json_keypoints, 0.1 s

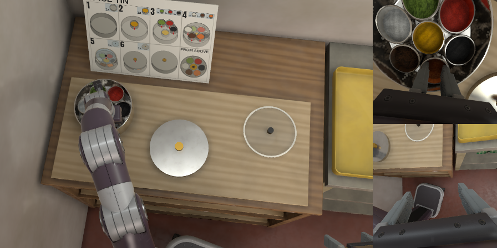R 311 -264 279, 30 31 -90, 41 -90 -18, 94. L 440 482 69, 6 3 -100, 41 -91 0, 27. Base. Camera 126 115 1423, 28 9 -96, 35 -94 1
{"right": {"points": [274.8, -301.9, 387.2, 287.7, -213.1, 289.2, 334.2, -315.2, 269.1]}, "left": {"points": [432.2, 478.4, 188.7, 449.4, 460.6, 69.0, 430.4, 503.4, 69.0]}, "base": [0.0, 0.0, 0.000]}

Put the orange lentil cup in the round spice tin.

{"right": {"points": [274.6, -302.0, 387.1, 287.5, -213.2, 289.2, 334.0, -315.3, 269.1]}, "left": {"points": [432.0, 478.5, 183.4, 450.2, 459.2, 63.7, 429.7, 505.4, 63.8]}, "base": [0.1, -0.2, 0.000]}
